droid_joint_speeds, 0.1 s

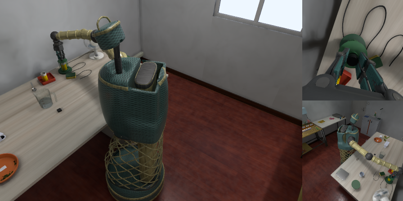R joints 104 47 55 47 115 79 -79, 911 -659 165, 0 0 -100, -96 29 0, 30. Torso joints 602. Base. Camera -405 1167 1350, 16 -74 -65, -98 -20 0

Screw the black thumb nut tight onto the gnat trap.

[0.05, -0.03, -0.14, -0.01, 0.11, -0.05, 1.90, 0.82, 0.000, 0.000, 0.000, 0.00]
